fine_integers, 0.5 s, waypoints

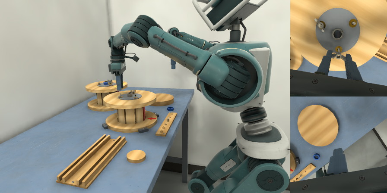R 355 -433 218, 0 0 -100, -47 -88 0, 0. L 529 -8 186, 1 0 -100, -23 97 -1, 31. Base. Camera 81 905 424, 32 -91 -28, -95 -32 -5
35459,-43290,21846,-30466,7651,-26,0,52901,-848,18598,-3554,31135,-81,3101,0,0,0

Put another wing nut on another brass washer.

35458,-43296,21848,-30464,7649,-25,0,52877,-786,17573,-3610,31124,-73,32,-4,4,0
